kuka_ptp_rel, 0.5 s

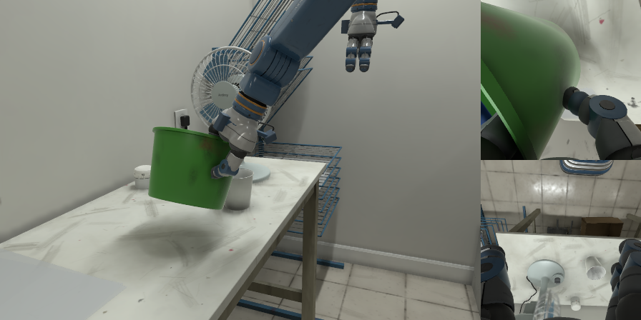R joints -10 23 -9 100 -20 59 -78, 470 -207 347, 0 0 -100, 0 100 0, 115, tips 0 -72 116, 15 70 117, -15 70 117. L joints -2 61 -1 76 -66 28 19, 682 173 170, 48 15 -86, -75 58 -32, 0, tips 0 12 115, 15 -8 119, -15 -9 119. Torso joints 262. Camera 363 773 367, 39 -88 -27, -92 -40 -3

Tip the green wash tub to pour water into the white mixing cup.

L: PTP_REL {A1 -4.65, A2 1.22, A3 -2.00, A4 -2.28, A5 -2.26, A6 6.63, A7 -5.86}
